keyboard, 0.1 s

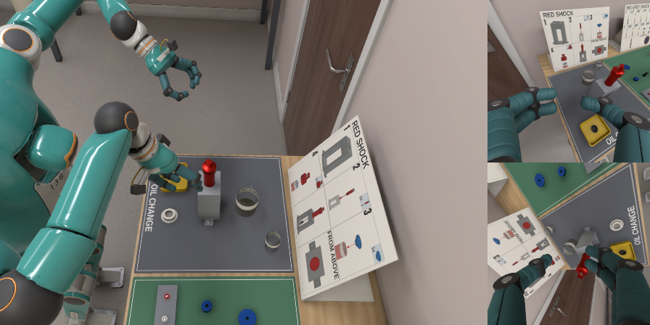R -80 689 475, 44 89 9, -84 37 39, 49, tips 0 -34 146, 12 33 146, -12 32 147. L -90 697 789, 74 57 -34, -42 0 -91, 31, tips 0 25 130, 12 -23 130, -12 -23 131. Base. Camera 972, 6 78 62, 100 -7 0

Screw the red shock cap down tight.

R> a4 r2 s10 i1 l2
